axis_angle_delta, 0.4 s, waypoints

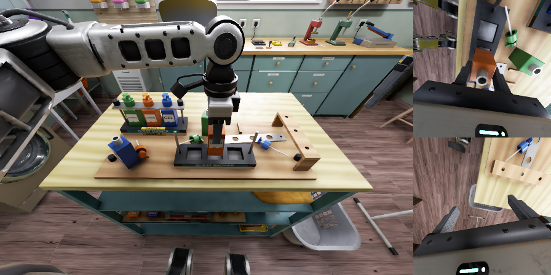R 350 -349 242, 0 0 -100, 87 50 0, 110. L 395 3 135, 0 0 -100, 100 8 0, 45. Base. Head 5 46. Camera 121 7 396, 69 6 -72, 8 -100 0

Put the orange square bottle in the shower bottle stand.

right position: 0.0 0.0 0.0
left position: 0.0 0.0 -0.4; rotation: 0.11 -0.40 0.91 0.1; gripper: 4.0
base: 0.0 0.0 0.0
